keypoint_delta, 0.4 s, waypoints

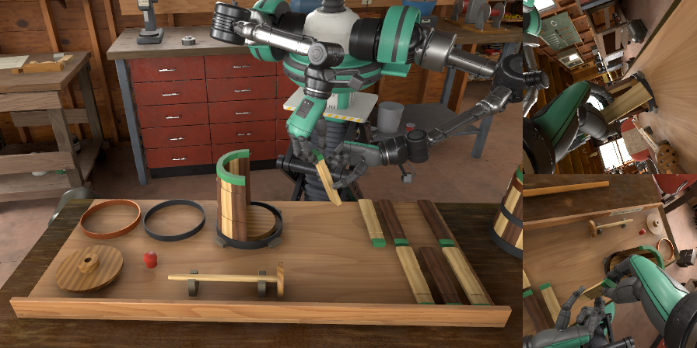R 127 431 803, 34 92 21, -77 40 -50, 9, tips 15 38 125, 21 63 128, 3 62 128, -10 40 66, -22 39 60. L 164 518 827, -78 38 -50, 54 1 -84, 39, tips 15 -19 124, 24 -74 125, 6 -74 125, -10 -41 61, -21 -39 56. Base. Camera 1440, 0 52 86, 100 1 0

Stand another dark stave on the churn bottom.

R478497565414531462434510461t500515495i499494498m501492497r500500500l500500500 L543474522550561506531549490t500500500i500500500m500500500r500501505l500500503 B500500500
